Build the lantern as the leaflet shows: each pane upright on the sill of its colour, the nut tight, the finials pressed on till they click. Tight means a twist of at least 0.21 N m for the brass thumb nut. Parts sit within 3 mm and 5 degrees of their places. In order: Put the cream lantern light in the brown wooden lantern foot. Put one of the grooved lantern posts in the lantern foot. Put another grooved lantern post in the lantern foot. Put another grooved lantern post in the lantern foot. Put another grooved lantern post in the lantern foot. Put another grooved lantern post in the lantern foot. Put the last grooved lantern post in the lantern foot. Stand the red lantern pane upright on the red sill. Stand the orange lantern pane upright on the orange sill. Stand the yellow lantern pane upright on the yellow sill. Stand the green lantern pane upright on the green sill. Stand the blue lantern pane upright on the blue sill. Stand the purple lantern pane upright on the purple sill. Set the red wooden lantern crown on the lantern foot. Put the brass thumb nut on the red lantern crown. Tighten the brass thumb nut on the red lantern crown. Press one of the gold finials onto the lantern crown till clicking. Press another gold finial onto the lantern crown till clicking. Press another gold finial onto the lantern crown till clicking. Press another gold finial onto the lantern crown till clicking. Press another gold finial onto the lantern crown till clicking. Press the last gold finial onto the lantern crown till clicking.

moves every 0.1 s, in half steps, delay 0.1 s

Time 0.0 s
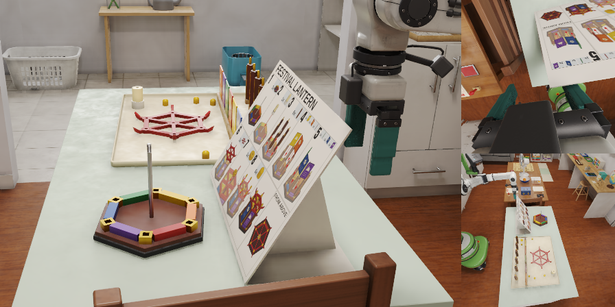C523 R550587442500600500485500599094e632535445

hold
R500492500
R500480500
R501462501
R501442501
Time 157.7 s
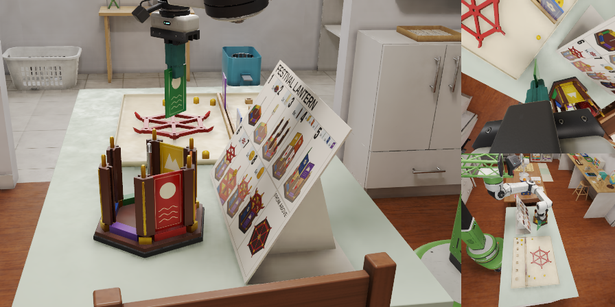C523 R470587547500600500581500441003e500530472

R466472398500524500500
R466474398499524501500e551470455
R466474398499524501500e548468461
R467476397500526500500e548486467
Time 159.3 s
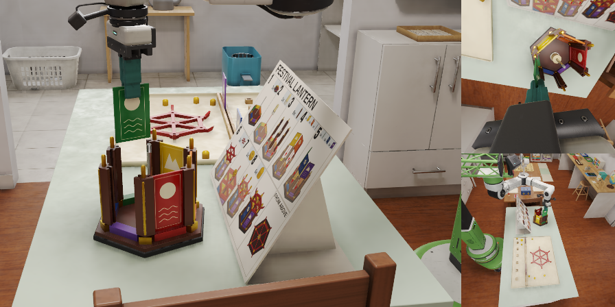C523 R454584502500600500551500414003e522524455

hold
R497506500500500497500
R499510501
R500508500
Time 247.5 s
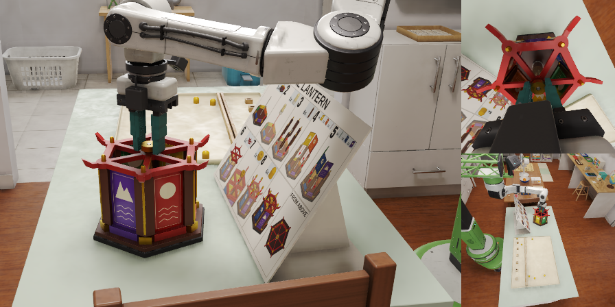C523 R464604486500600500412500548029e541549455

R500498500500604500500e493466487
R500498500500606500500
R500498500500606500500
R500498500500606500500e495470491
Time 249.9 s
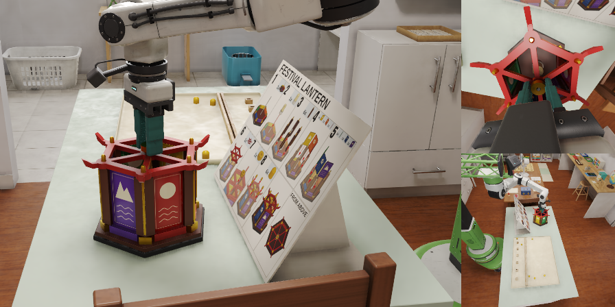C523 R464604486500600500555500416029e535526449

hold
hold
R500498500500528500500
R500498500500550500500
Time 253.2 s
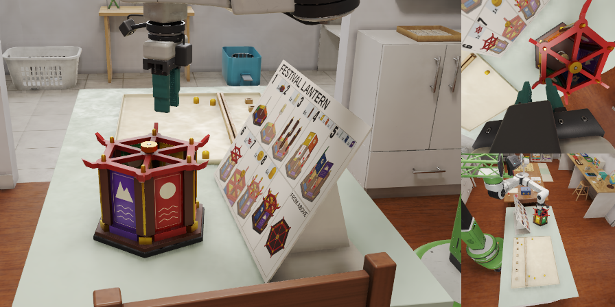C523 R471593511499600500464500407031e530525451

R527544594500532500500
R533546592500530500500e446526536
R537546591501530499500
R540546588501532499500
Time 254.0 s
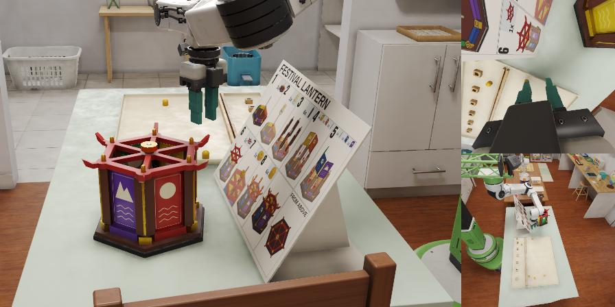C523 R489614551500600500423500436031e506541471

R570546566500536500500
R577546557500536500500
R583544549501536499500
R589542540501536499500e491542544
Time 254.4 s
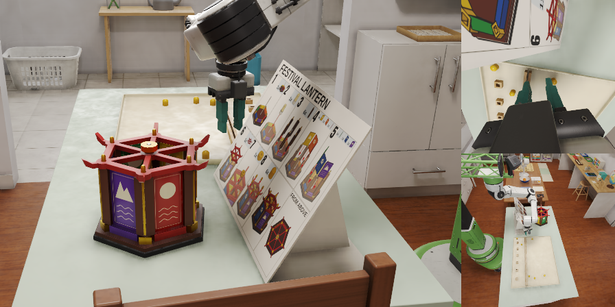C523 R503623562500600499410500457031e501547480

R592540532500534500500
R591536522501530501500
R584530512500526500500
R566522504500520500500e502526523
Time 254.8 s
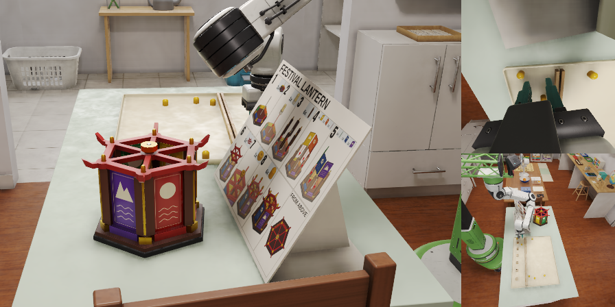C523 R525632568500600500402500482031e498557491

R545514502500514500500e505520514
R523506501
hold
R501500499
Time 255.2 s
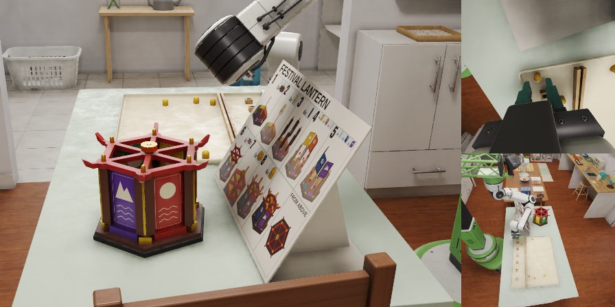C523 R531634568499600500401499488031e499560493

hold
hold
R500508497500502500500
R502516496
R502522496
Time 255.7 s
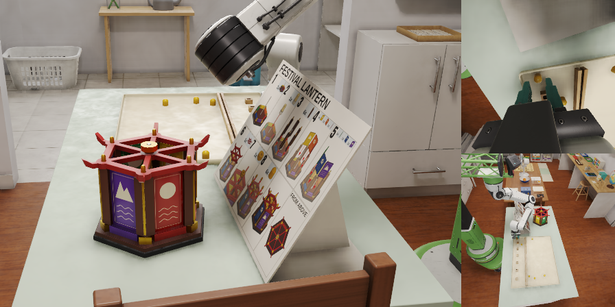C523 R531636568500600500401500489031e499560493

R500524497500500497500
R499524499
R500520500e493498507
R500512500e490496510
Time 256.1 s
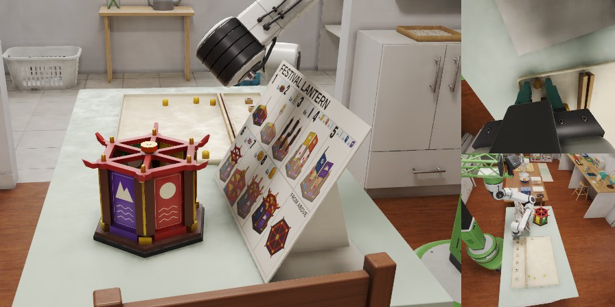C523 R531641567501600500401501489031e500560493

hold
hold
R500498500500500500469
hold
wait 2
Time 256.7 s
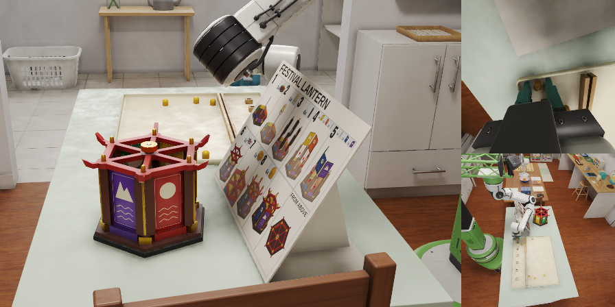C523 R531642567501600500401501489031e498560494

hold
hold
hold
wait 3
R500482500500498500500
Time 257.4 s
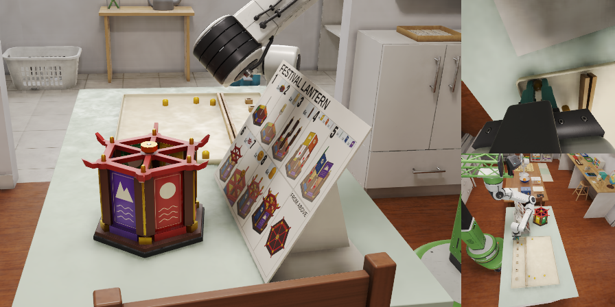C523 R531642567501600500401501489017e498560494

R494464500500494500500
R470452500500482500500
R446446501500472500500e502478473
R422448501500466500500e504476469
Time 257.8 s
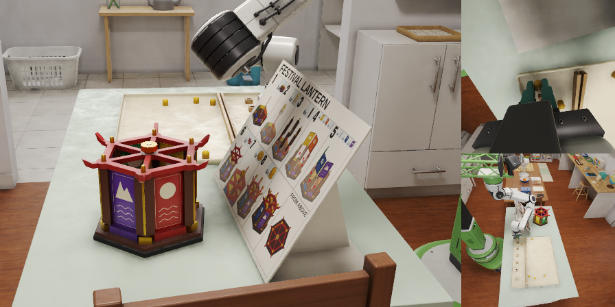C523 R528635567501600500402501483017e497557492

R405454501499464501500e501474472
R397462497499462501500e501474477
R396464493500462500500e501474477
R400464478501462501500e507472469
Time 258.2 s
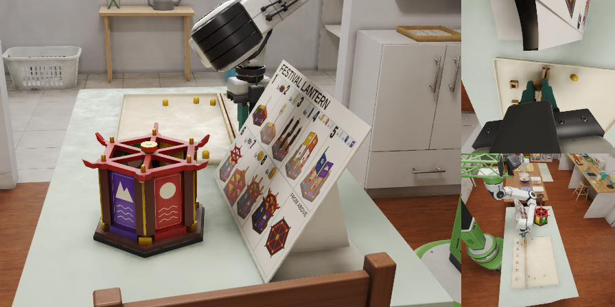C523 R506624567501600500411500454017e498550486

R409462464501462501500e514472462
R419460447499462501500e519470458
R426458438500462500500
R433456428500462500500
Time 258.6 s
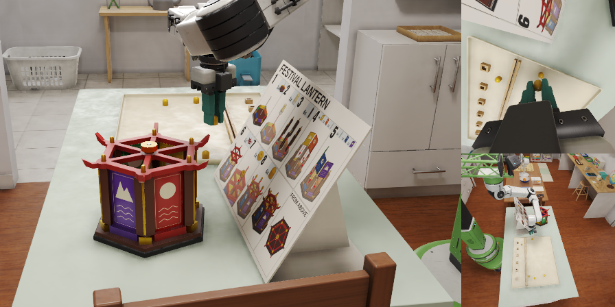C523 R489617560500600500425500433017e500545479

R438456421500462500500
R444456416499462501500
R448458412499462501500
R453458410500464500500
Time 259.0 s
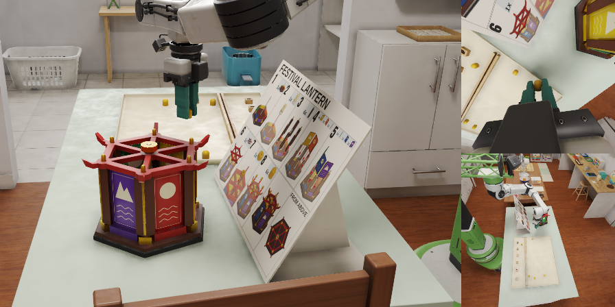C523 R476608544500600500447500415017e508539468

R456456408500464500500
R457456406499466501500
R458458405499466501500
R461458405500464500500
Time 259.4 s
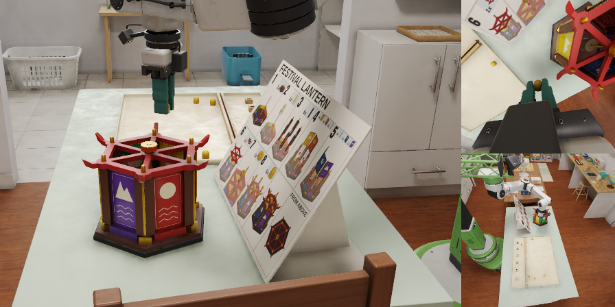C523 R466598524500600500472500404017e517532459

R461458405500464500500
R460460404500466500500
R461462405500464500500e515468486
R463470407499462501500e512474489
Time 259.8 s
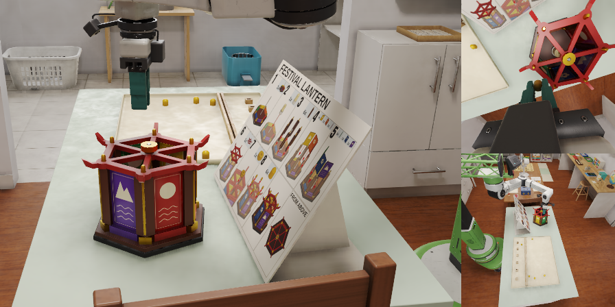C523 R456588501500600501501501400017e525526454

R464478411499462501500
R468494421500462500500
R472508431499462499500
R477528445497464500500
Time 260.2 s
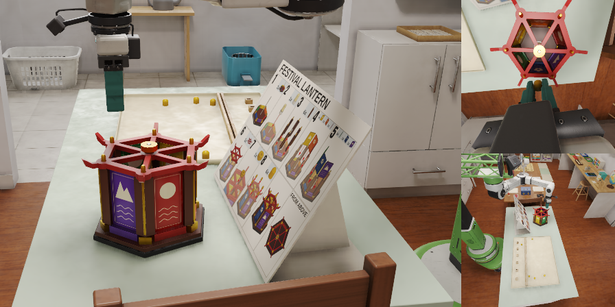C523 R449585484500600501526501403017e526524453

R483542461499468501500
R492546477499474501500
R496538490499482501500
R500522497
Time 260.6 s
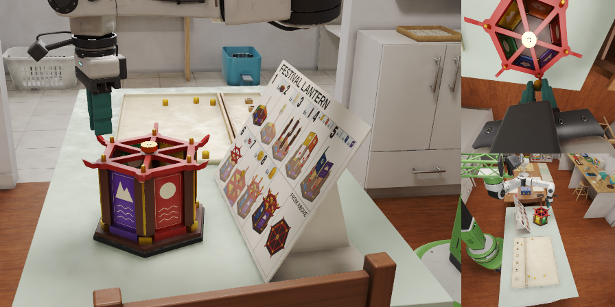C523 R445593475500600500548500412017e525528454

hold
hold
hold
R499510501e499500501
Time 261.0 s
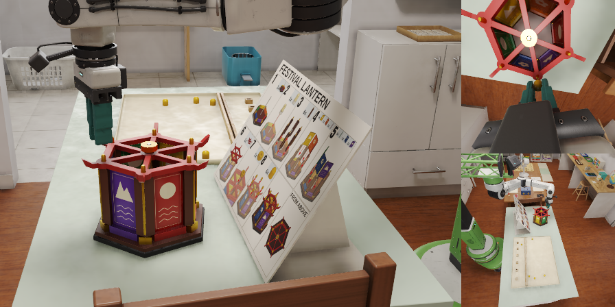C523 R445596475500600500551500414017e525530454

R499520501e497504503
R499526501e498512504
R501524501e500512503
R501520501
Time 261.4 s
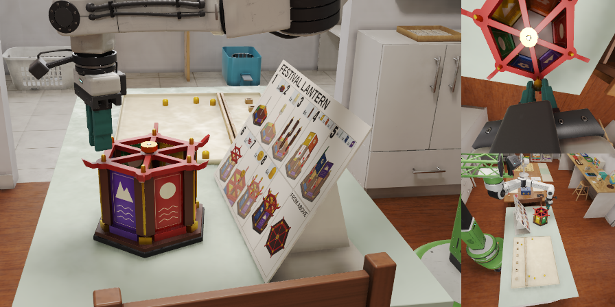C523 R445599475500600500551500414017e525531455

R500516500
R500514500
R500514500
R500508500
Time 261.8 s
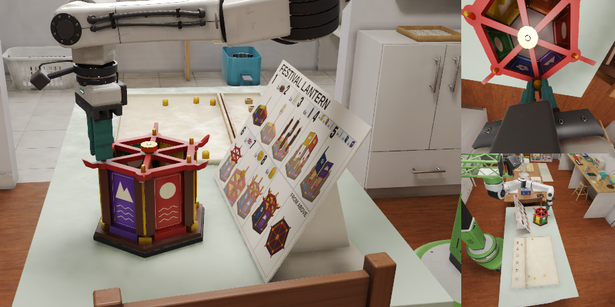C523 R445604475500600499551500414017e525534455

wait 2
R500506500
R500510500
R500514500
R501518501
hold
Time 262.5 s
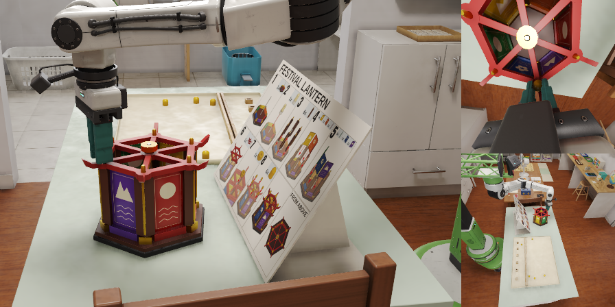C523 R445604475500600500551500414017e525534456

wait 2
R500504500
R500496500
R500494503
hold
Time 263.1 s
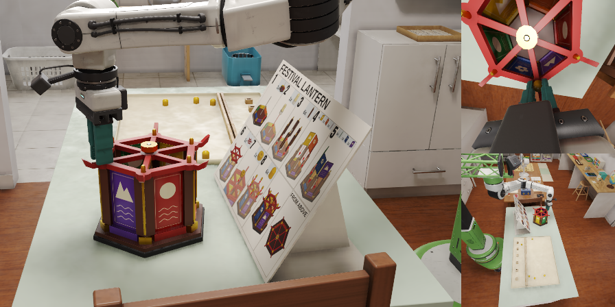C523 R445605475500600499551499414017e525534456

hold
R499496501501500499514
R500498500
hold
hold
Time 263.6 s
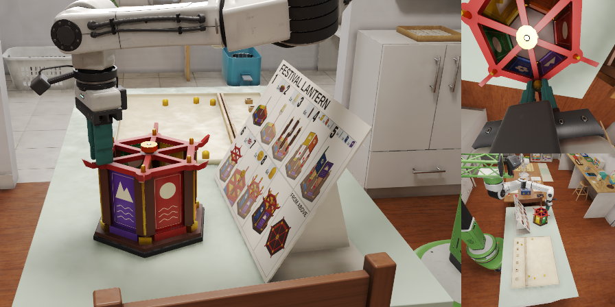C523 R445605475500600500551500414017e524534456

hold
R501500501
hold
hold
R500500500
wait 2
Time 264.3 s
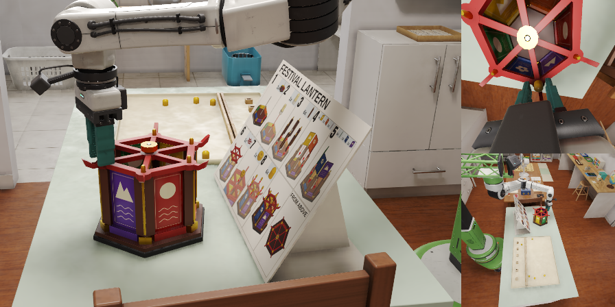C523 R445605475500600500551500414031e524534456

R500482500
R503466503
R512458519
R527462541
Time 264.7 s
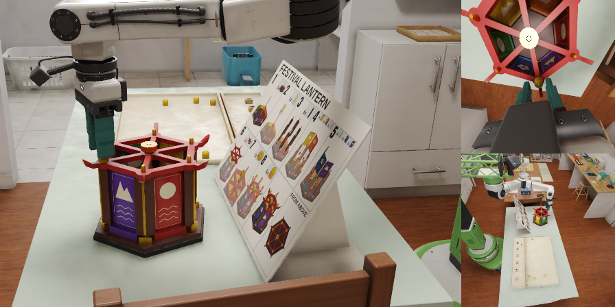C523 R446600476500600500551500414031e525533455

R541474565e519488488
R553490584e517500492
R559500593500498500500e513508496
R560502594e510514499
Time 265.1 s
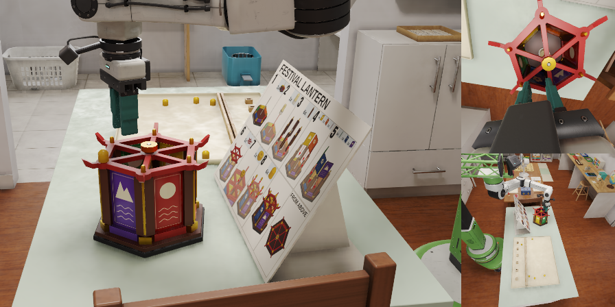C523 R457596493500600499552500414031e529531453

R560504594e498512504
R560506594
R560506594
R560506594
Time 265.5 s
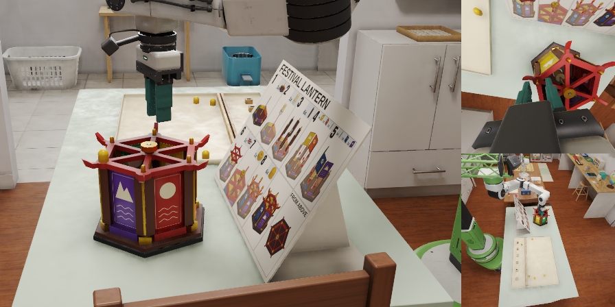C523 R468597510499600500552500415031e528534454

R559506593
R557506594
R560506594
R560506594
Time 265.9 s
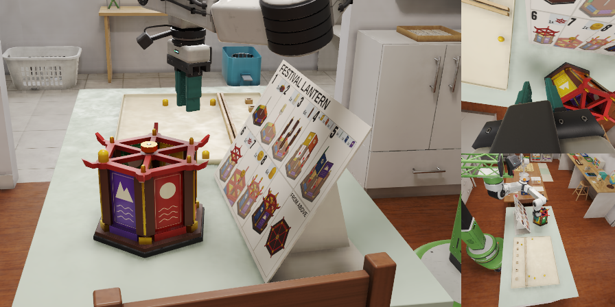C523 R480598531500600500552500415031e523539458

R559506593
R559506593
R560506594
R560508594e438532574
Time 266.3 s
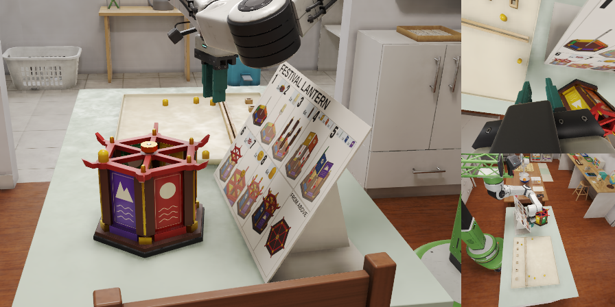C523 R493599551500600500552500415031e512546468

R559516593e429514582
R557526589e436516587
R553540584
R551554578
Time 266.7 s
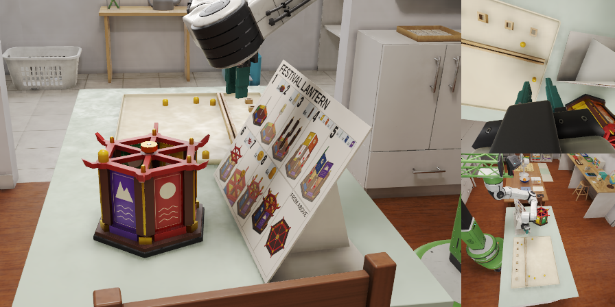C523 R506604570500600499552500415031e498551486

R541572565
R532584552501498501500
R523592536
R515588522
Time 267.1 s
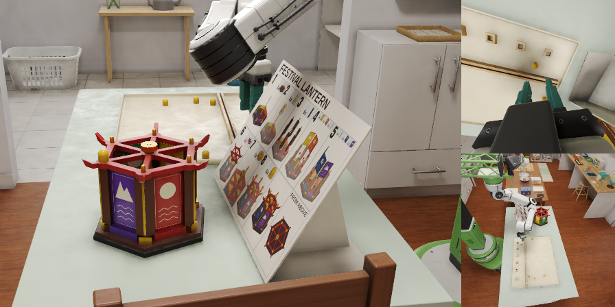C523 R514620583500600500553500415031e496562502

R507570510
R503548503
R500522500
R500506500
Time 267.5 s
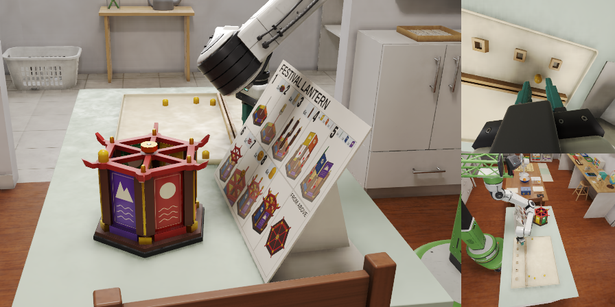C523 R515634585500600500553500415031e499568504

hold
hold
R500506500
R501516501500500497500
R501524501
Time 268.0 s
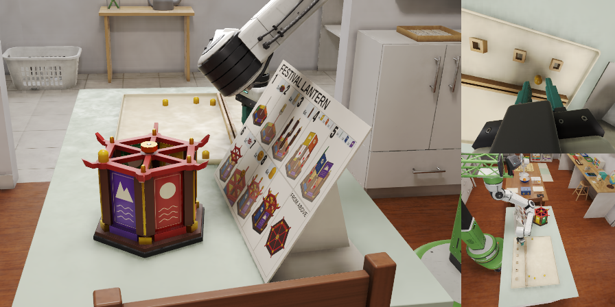C523 R515635585500600500553500415031e500568504

R500526500
R500522500
R500518500
R500510500
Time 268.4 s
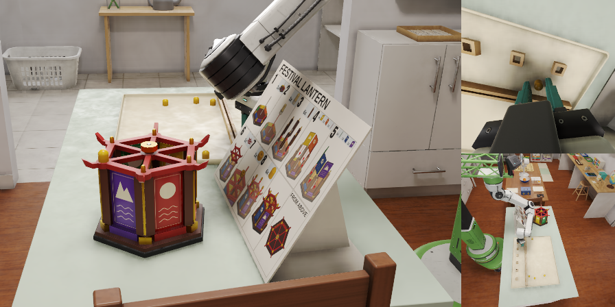C523 R515641585501600500553499415031e501570504

R500504500
hold
R500500500500500500469
hold
hold
